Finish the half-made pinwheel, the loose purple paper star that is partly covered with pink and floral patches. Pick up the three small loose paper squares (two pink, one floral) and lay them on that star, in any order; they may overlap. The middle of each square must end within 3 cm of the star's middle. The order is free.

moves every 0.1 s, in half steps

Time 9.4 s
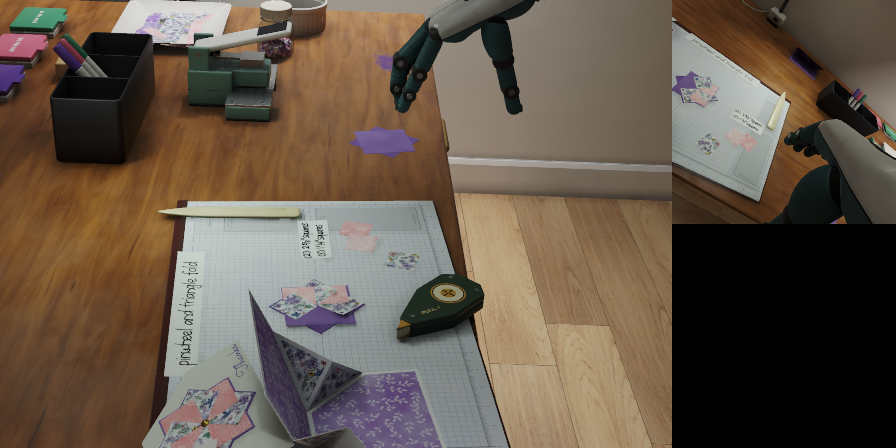C530 R535610510500600500400500501096t515488623i521606624m504606625r487607622l472604602e628520510

R501496498
Rm500498500
Ri498500500m500481499r500489501l500498501
Ri496500500m500456485r500458494l502476507
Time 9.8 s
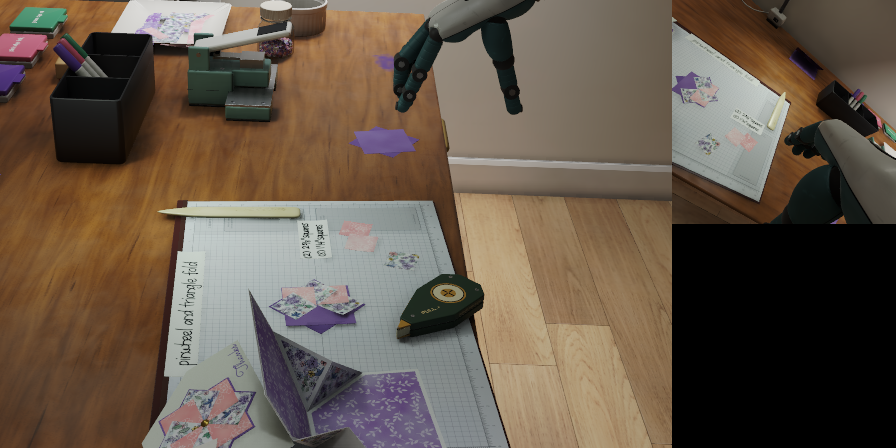C530 R535610510500600500400500501096t515488623i520606624m504594625r487599622l472602603e628520510

Ri495500500m502445462r502437467l506446496
Rm502459456r503450448l507439468
Ri498500500m502483469l505462455
Rl501489465
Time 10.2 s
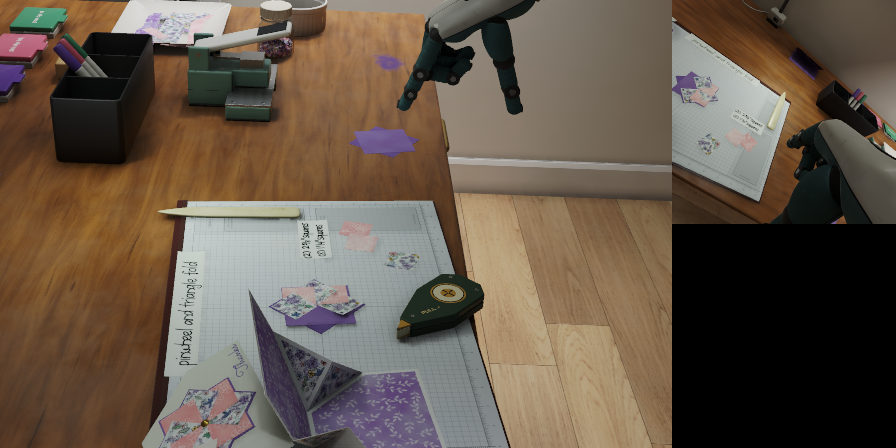C530 R535610510500600500400500501071t515488623i516605624m506544579r490540572l479537570e628520510

Rm500499494l500500486
Rt500501500i500499500m500500496r500500495l500501494
R499498496t500512501i500489501
R497500490t500514501i500488501
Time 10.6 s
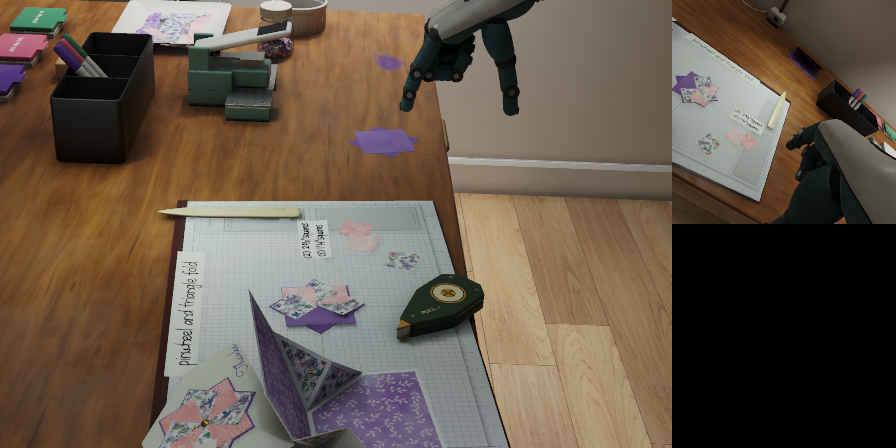C530 R534610510500600500400500502061t515495624i516598625m506544575r490540567l478539560e629521510

R495502483501498502500t500515501i500485501
R493506477501498504500t500513500i500486500
R490508474501498504500t500513500i500487500
R488510472t500513500i500488500
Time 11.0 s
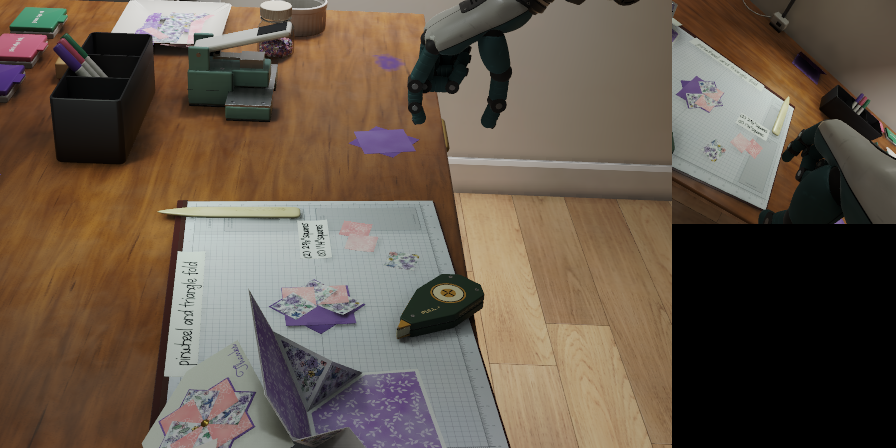C530 R533612506498600500400498500035t515512624i516581625m506544575r490540566l478539560e632531506

R487510470499498502500t500511500i500488500
R487512468499496504500t500509500i500489500
R487514470t500508500i500495500
R488514472501498504500t500502500i499497500
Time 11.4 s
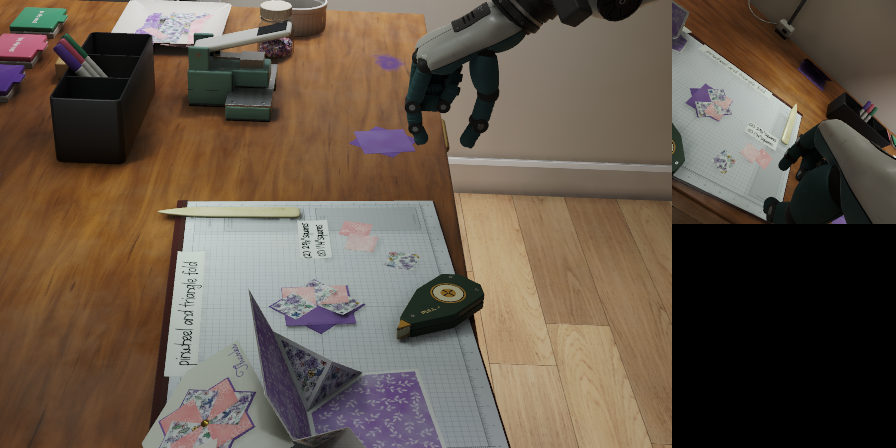C530 R530615500496600500400496498019t515523625i516570625m506544575r490540566l478539560e633543499

R490514472501498504500t500503500
R490514472501498504500t500502499i500496499m500500499r500501499l500500499
R488516472499498504500t500507498i501491498m500500497r500500498l501500498
R488516474499498504500t500502500i500497500m500500499r500500499l501500500
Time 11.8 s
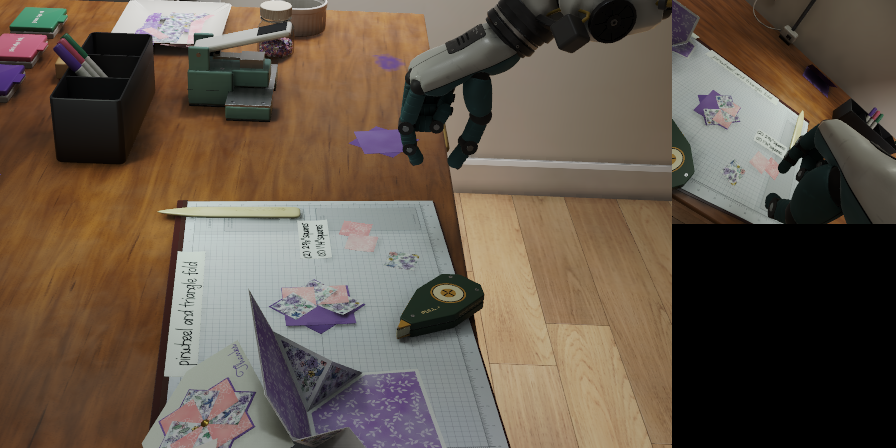C530 R528619495493600499400493497011t515527623i516564624m506544572r490540565l479539559e633553492

R490518474499498504500t500505499i500496499m500500499r500500499l500500499
R490518474501498504500t500497501i499505501m500500502r500500501l500500501
R489520476501498504500
R489520478501498502500
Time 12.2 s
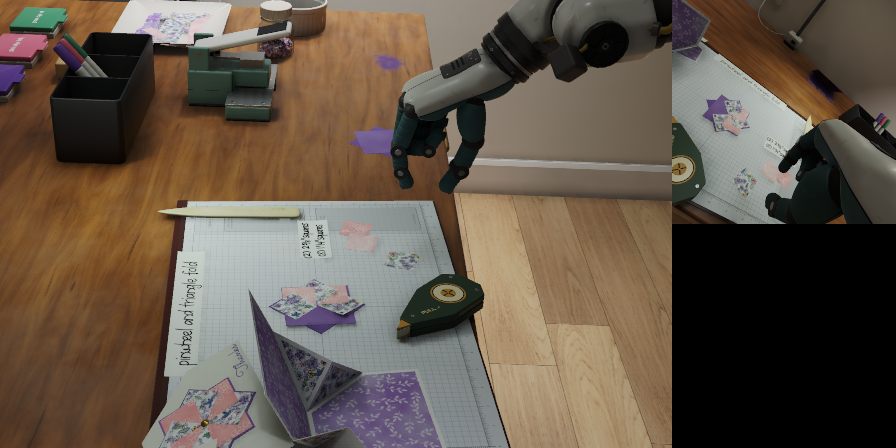C530 R526623490490599500401490495015t515526624i515568625m506543574r490540566l479539560e633561485

R491520478499496502500
R492524479499496504500
R493524481
R493526483501498504500
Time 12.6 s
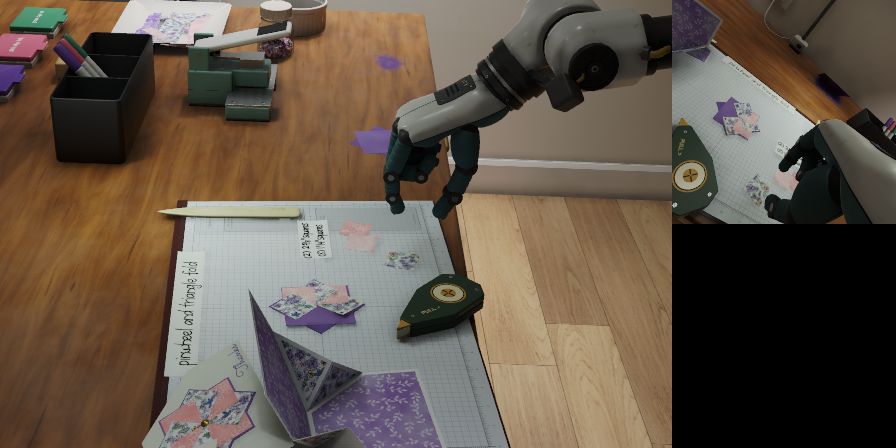C530 R524628486488599499401488493016t515525624i515568625m506544574r490540566l479539560e631566478

R494526487
R495524491
R498518494
R501512496
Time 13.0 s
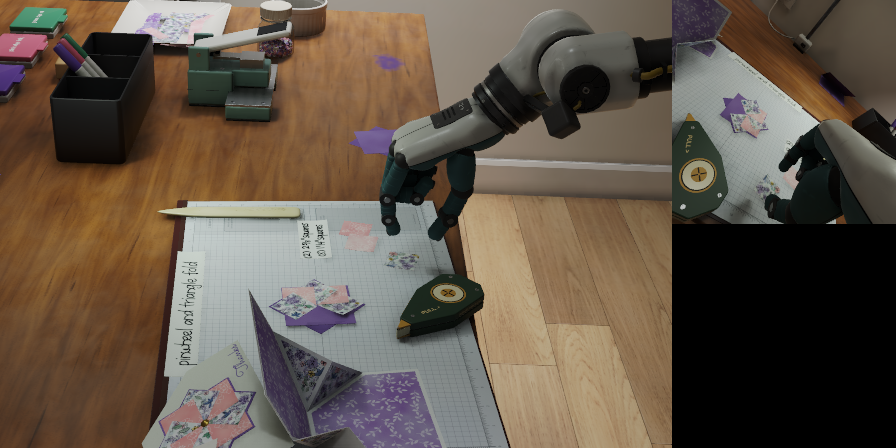C530 R523633485487599499401487493016t515525624i515568625m506544574r490540566l479539560e630569474

R499504498
hold
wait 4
R499496496
hold
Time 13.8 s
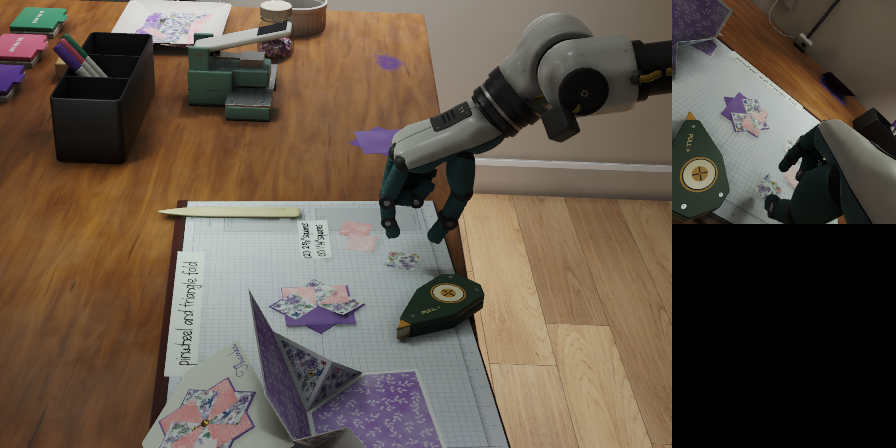C530 R523634485487599499401487493016t515525624i515568625m506544574r490540566l479539560e629570473

hold
R499496498
R498498499
R496502499
R492504500
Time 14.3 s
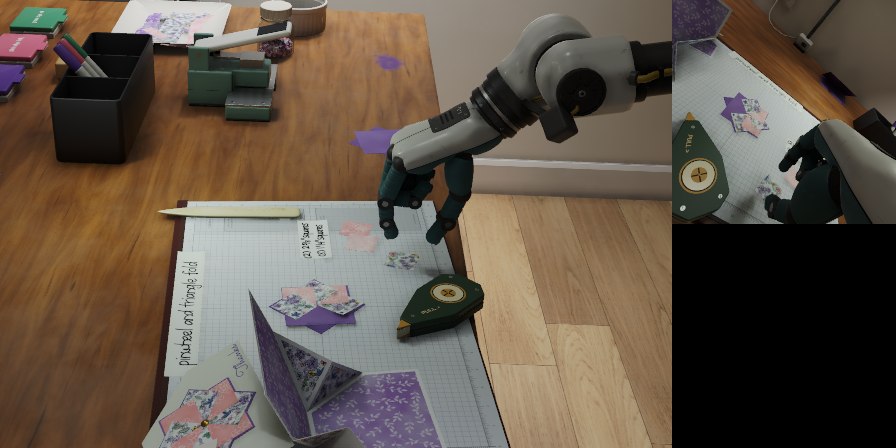C530 R523634485487599499401487493016t515525624i515568625m506544574r490540566l479539560e629570473

R492504500
R492504502
R494506500
R492506500
